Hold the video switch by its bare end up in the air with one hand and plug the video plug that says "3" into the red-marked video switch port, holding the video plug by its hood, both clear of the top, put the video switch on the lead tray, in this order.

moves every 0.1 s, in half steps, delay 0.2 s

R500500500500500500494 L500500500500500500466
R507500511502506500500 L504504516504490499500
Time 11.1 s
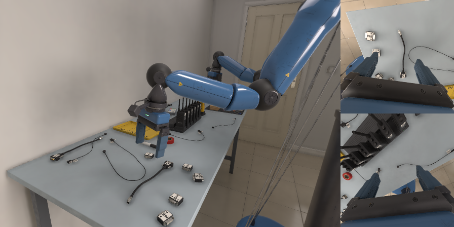C517 R578560575490600502580507559094e634529519 L488578386487599500431491572094e574531390

R517502529506514501500 L509510541510476498500
R527502547510524500500 L519516565515462495500
R536504558512530499500 L525520583521450491500
R544504566514534499500 L532522595524442486500
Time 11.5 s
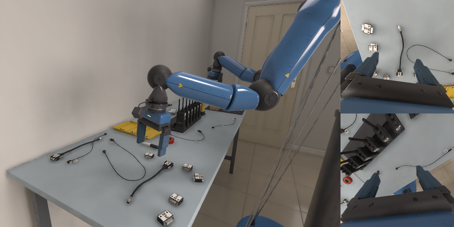C517 R580560579491599505585505553090e635529519 L489579392488599503423489562084e575531391

R549502571516536498500 L537524602525436482500
R554500574518538500500 L544522605524432478500
R560500575518540500500 L550522605521430475500
R566498573520540500500 L556522604520430471500
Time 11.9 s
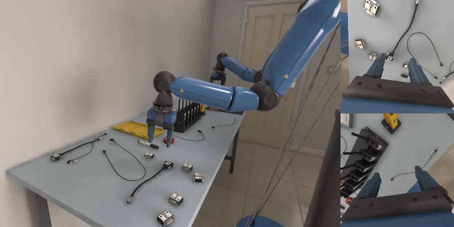C517 R590561594494598518596500529088e638529522 L496584413495598517402492520060e578533395

R567496571520538500500 L562520601517430467500
R570494566520536500500 L567518596514430462500
R572492566520536500500 L572514592511430459500
R575492561520536500500 L577514589508430455500
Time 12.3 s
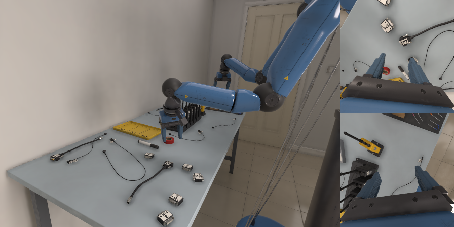C517 R604561610502595532600498500088e641529524 L509589435505595529407515467060e583535399

R577492559520536500500 L583514586505428452500
R580490556522534499500 L586510581501430449500
R582486553522532499500 L591508576495432444500
R580486547520530500500 L593506569493432442500
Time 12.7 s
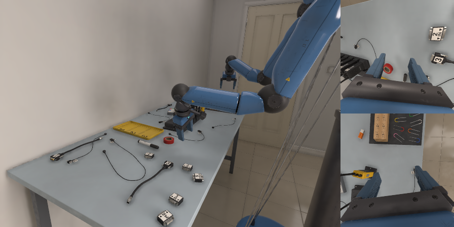C517 R621559623513589544596500472088e645529527 L526592455518590540447543427060e589536401

R580486544520530498500 L597506564489434441500
R578486538520528498500 L595504557484438440500
R571486533518524498500 L591502549481442441500
R559488526516520498500 L581500541480450447500
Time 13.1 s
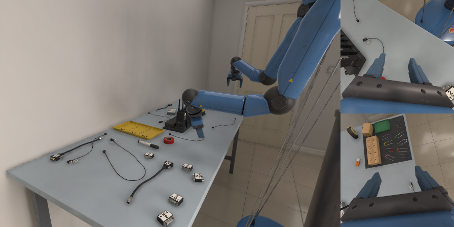C517 R639556634525581553587505451088e649528529 L547594470534582546509546412060e595537402

R548490520514516499500 L569498532481458453500
R536492512510512500500 L554498523485468462500
R526494508506508499500 L538498514490478476500
R515496505504504499500 L520498508495488487500
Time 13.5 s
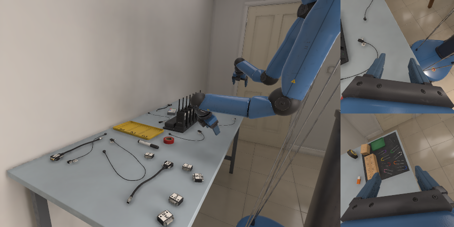C517 R651554639533575558579511440088e652528530 L564594478547573549553521418060e599538402

R505498503502502500500 L507500503499496494500
R500498500 L500500500500500498500
hold
hold
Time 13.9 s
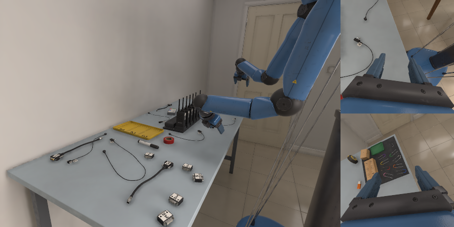C517 R654553640535573558578512438088e653528530 L568594480549571550561513422060e601538402

B500499503
B501495509
B501490518
R500502502 B502486527
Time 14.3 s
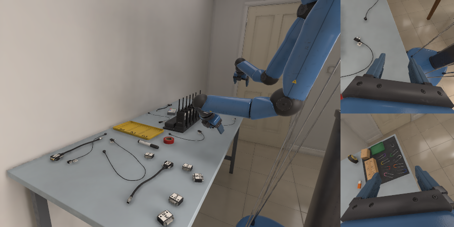C517 R653553640535573559578512439088e652528531 L567594479549571551562513422060e601538402

B503482536
B504477544
B504473552
B505470559
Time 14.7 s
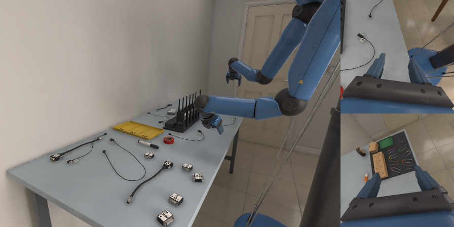C517 R635553646529573562583512446088e646528535 L565594477544571555568513428060e605538403

B506467565
B507465570
B507462574
B508460577
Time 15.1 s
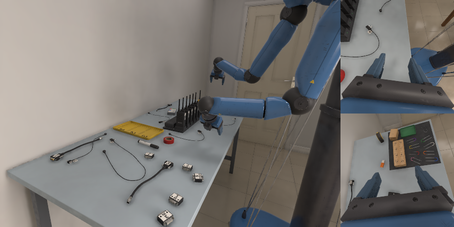C517 R600553652517573566592512462088e632528545 L562594473533571562580513442060e614538407

B508460579
B508460581
B508459580
B508460579
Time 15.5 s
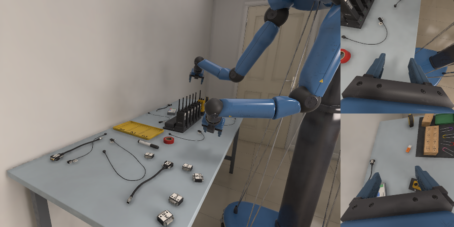C517 R553554650501573568598512485088e610528553 L559594467518571568592513463060e625538415

B507461577
L500500500 B507463574
B507464570
B506468564
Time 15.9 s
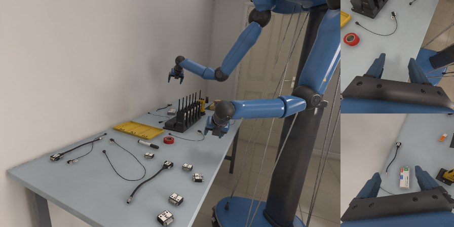C517 R509553636485573566599512509088e586528556 L557594460501571570598513486060e634538426

B505470558
B504474551
B504478544
B503482536
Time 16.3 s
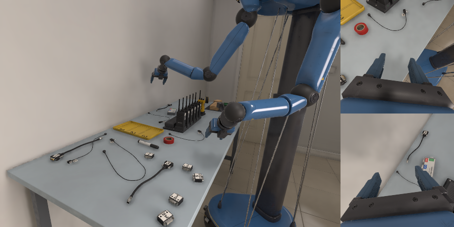C517 R476554618473573562595512528088e567528554 L557594455488571569599513505060e640538436

B502486527
B501491517
B500496508
hold
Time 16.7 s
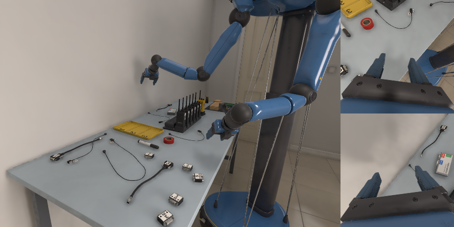C517 R460554606467573559592512537088e556528551 L558594452481571568598513515060e642538442

hold
hold
hold
hold
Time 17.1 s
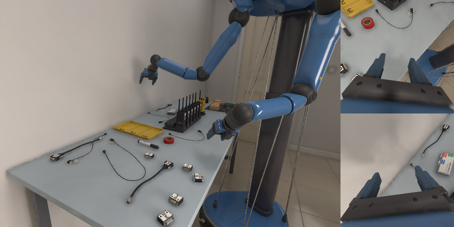C517 R460553605466573559592512538088e555528550 L558594452480571568598513515060e642538443

R514520515500506498500
R531540530497512497500
R548556540497518497500
R557564545497520497500
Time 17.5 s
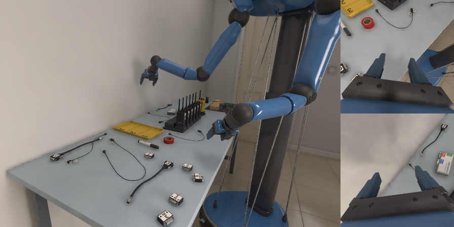C517 R462556607469574560593511535088e555528551 L558594452480571568598513515060e642538443

R568574548496522493500
R575578549496524493500
R580580546497526495500
R583580541497526495500
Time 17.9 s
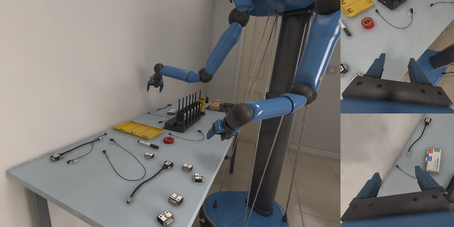C517 R475571617481576562598508520088e560530553 L558594452480571568598513515060e642538443

R586576538497524495500
R589574531496524493500
R583568524497522495500
R574558520497520495500
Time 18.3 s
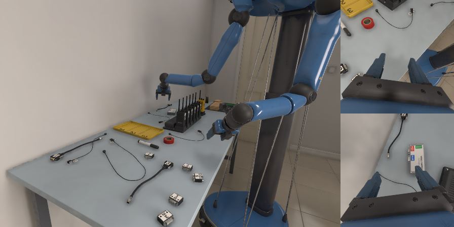C517 R494589626497579562600504500088e566533554 L558594452480571568598513515060e642538443

R558544513497516495500
R539530508499510496500
R521516503
hold
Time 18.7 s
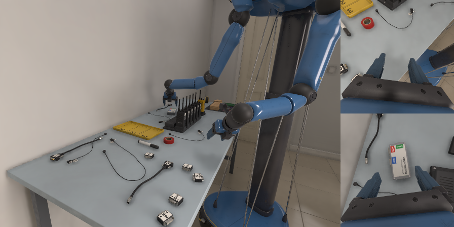C517 R508601630508580560599500487088e570534556 L558594452480571568598513515060e642538443

hold
hold
R499520504
R498542511500502502500
R498552517
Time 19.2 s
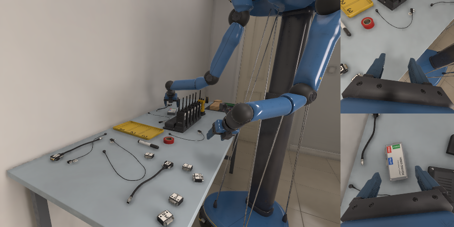C517 R510602630509580560599500486088e571534555 L558594452480571568598513515060e642538443

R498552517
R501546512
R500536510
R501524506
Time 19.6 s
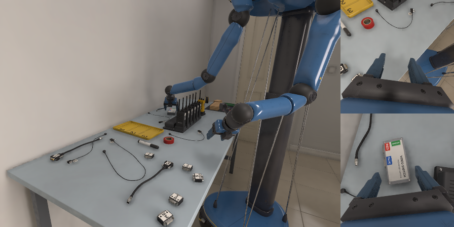C517 R509613633509580560599500485088e565531560 L558594452480571568598513515060e642538443

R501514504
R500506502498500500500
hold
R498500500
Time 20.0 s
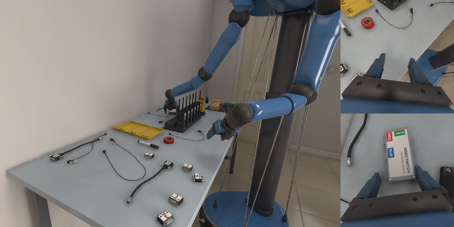C517 R510619635509580560599500485088e561528563 L558594452480571568598513515060e642538443

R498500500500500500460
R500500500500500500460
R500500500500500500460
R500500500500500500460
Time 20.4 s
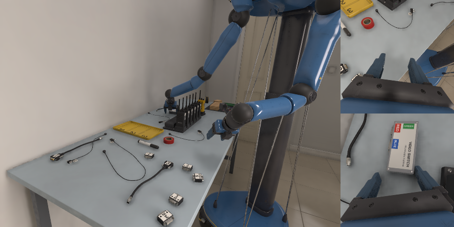C517 R510619635509580559599500485088e561528564 L558594452480571568598513515060e642538443

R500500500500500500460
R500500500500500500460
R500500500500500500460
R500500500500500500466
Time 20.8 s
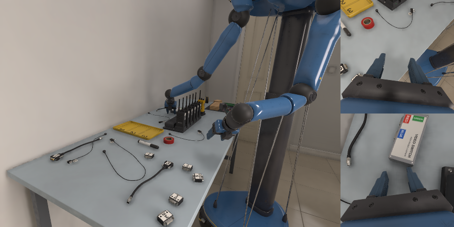C517 R510619635509580559599500485048e560528564 L558594452480571568598513515060e642538443

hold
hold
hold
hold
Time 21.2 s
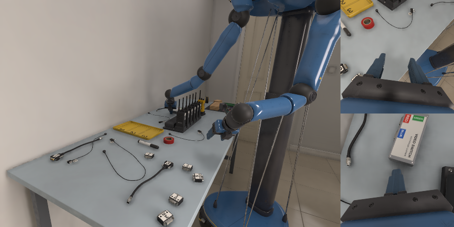C517 R509619635509580559599500485000e560528564 L558594452480571568598513515060e642538443

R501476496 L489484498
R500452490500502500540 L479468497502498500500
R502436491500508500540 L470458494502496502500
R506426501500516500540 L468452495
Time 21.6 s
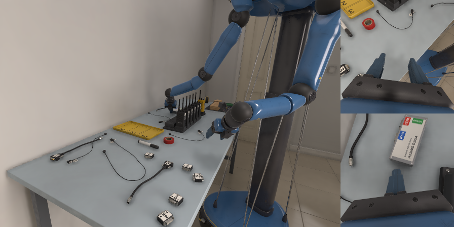C517 R509616635509580559599500485000e562529562 L556592451480571568598513516060e641538442

R511418514500528500540 L469450497502498500500
R514414528500538500540 L469450497502498500500
R518416535500542498540 L471456498502498502500
R520424534500542498540 L477462499502498502500
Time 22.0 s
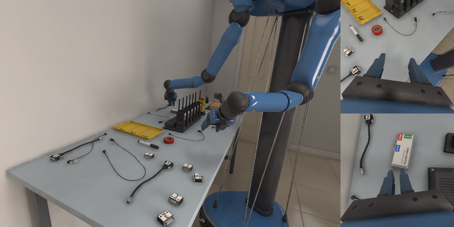C517 R511599636518580557595501469025e566532560 L550581450478570568598513518060e637537441

R516438527502536498540 L485472499
R514456517502526500527 L491482498
R508476508500514500500 L496490499
hold
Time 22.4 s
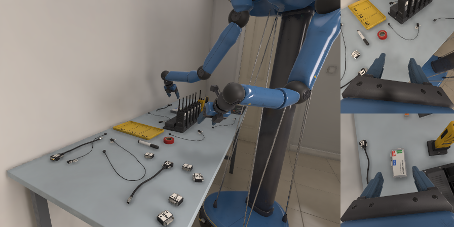C517 R515584642533580550583500444083e560527566 L545574450477569569597513519060e633536439

R500498500
hold
R500500500 L500502500
R500508500e498510500 L500510500e500510500
R500524500e498526500 L500524500e500526500
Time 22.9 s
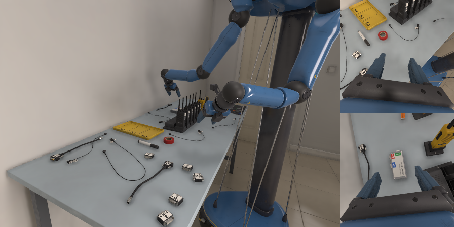C517 R515582643535580549581500441088e559526567 L545573450477569569597513519060e632536439

R500540500e498538500 L500540500e502538500
R500550500e498540500 L500550500e502542500
R500548500e498540500 L500548500e502542500
R500542500e500540500 L500542500e502542500
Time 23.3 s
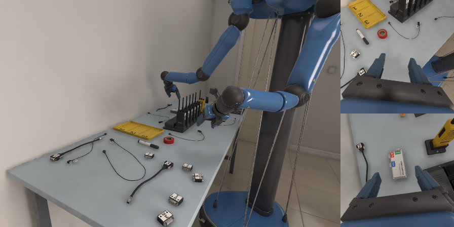C517 R515588643535580549581500441088e559531567 L545579450477569569597513519060e632541439

R500538500e500540500 L500538500e500542500
R502530500e500542500 L502530500e500542500
R502516500e500530500 L500516500e500530500
L500504500
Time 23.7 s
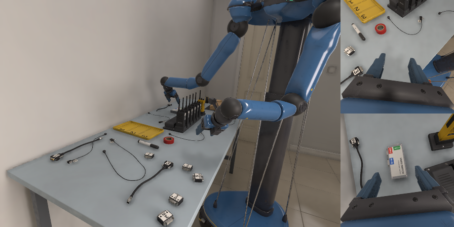C517 R515598643535580549581500441088e559540567 L545589450477569569597513519060e632550439

hold
hold
R500500500
R500500500
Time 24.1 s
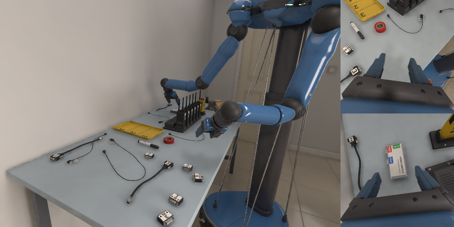C517 R515600643535580549581500441088e559544567 L545591450477569569597513519060e632554439

R503514503500502500500
R507534511
R507546515
R508550517
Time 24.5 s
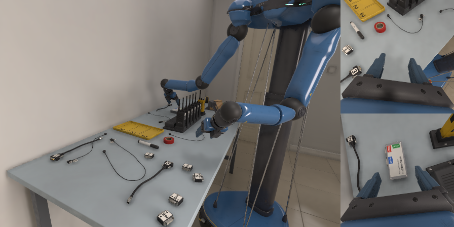C517 R516602643536580548580500441088e559543568 L545591450477569569597513519060e632553439

R509548514
R509544512500500500500
R506536509
R504528507
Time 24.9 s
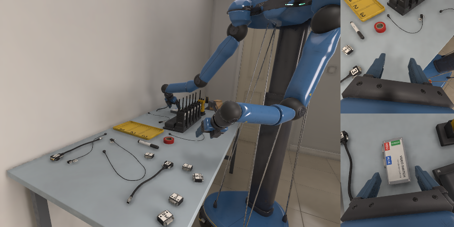C517 R518613647536580548580500440088e557541571 L545591450477569569597513519060e632553439

R503520505
R503512503
R502506502
hold
